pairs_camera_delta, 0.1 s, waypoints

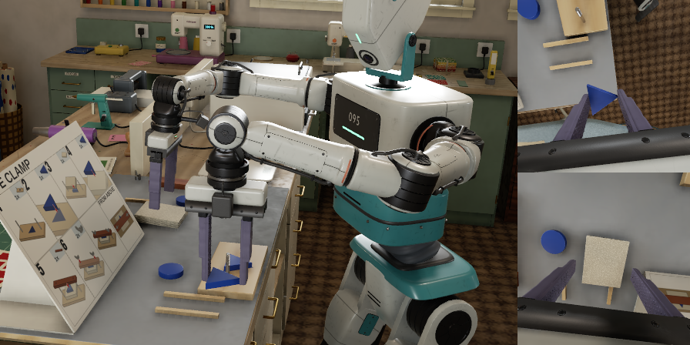R -232 54 1714, -10 93 35, -17 33 -93, 107. L -57 173 1214, -3 94 33, 99 8 -12, 53. Base. Camera 732, 3 -94 -34

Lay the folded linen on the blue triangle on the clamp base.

R: position x=-2 y=+32 z=+10 rotation rx=-0.2 ry=+0.7 rz=-1.9 | L: position x=+0 y=+0 z=+0 rotation rx=+0.2 ry=+0.1 rz=+0.2 grip=-6
